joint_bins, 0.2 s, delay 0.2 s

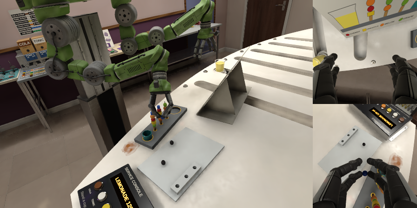R joints -30 -27 88 45 98 130 -55, 489 -123 155, 26 -48 -84, -88 -47 -1, 10, tips 18 -13 147, 18 13 146, -18 14 147, -18 -14 147. L joints 34 -6 94 29 74 -163 114, 447 442 241, 0 0 -100, -28 -96 0, 126, tips 18 74 147, 18 -74 147, -18 -74 147, -18 74 147. Torso joints 831. Base. Camera 881 -604 595, -55 65 -52, 80 58 -14

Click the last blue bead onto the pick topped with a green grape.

112 138 136 103 107 159 137 21 128 128 128 128 128 128 128 128 128 128 128 128 128 128 128 128 128 128 128 255 128 128 128 128 128 128 128 128 128 128 128 128 128 128 128 128
